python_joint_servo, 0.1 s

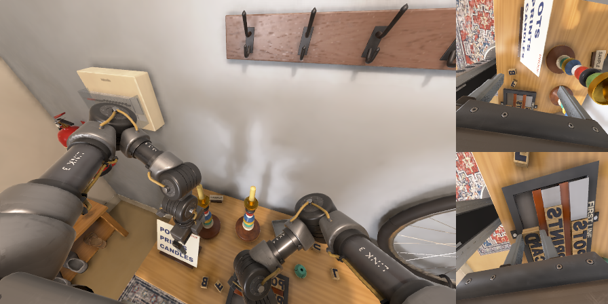R joints 61 -7 -128 113 -72 -39 134, 220 -78 58, 0 -2 -100, 99 -16 0, 33. L joints 93 24 -120 136 -66 -20 93, 354 165 231, 0 0 -100, 97 -25 0, 110. Torso joints 938. Base. Camera 155 -17 826, 74 16 -66, 19 -98 -2
right.servo_j([1.069, -0.121, -2.241, 1.980, -1.262, -0.676, 2.342])
right.gripper.move(0.033)
left.servo_j([1.615, 0.416, -2.099, 2.378, -1.152, -0.351, 1.620])
left.gripper.move(0.110)
torso.move(0.938)
base.move(0.000, 0.000, 0.000)

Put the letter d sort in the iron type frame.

right.servo_j([1.067, -0.121, -2.241, 1.973, -1.259, -0.676, 2.335])
right.gripper.move(0.000)
